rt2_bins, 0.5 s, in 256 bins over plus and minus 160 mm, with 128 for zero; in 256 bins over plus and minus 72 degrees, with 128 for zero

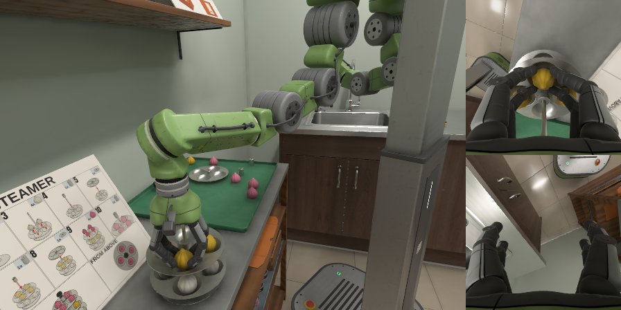R 409 -341 212, 0 0 -100, 0 100 0, 126, tips 18 -74 147, 18 74 147, -18 74 147, -18 -74 147. L 80 737 112, 3 -3 -100, 66 75 0, 19, tips 18 17 146, 18 -18 146, -18 -18 146, -18 18 146. Base. Camera -345 974 490, 70 -63 -33, -69 -73 -5

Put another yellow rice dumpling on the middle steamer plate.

0 128 128 128 128 128 128 0 128 128 128 128 128 128 128 128 128 128 128 128 128 128 128 128 128 128 199 128 131 128 127 124 128 128 125 128 127 131 128 128 128 128
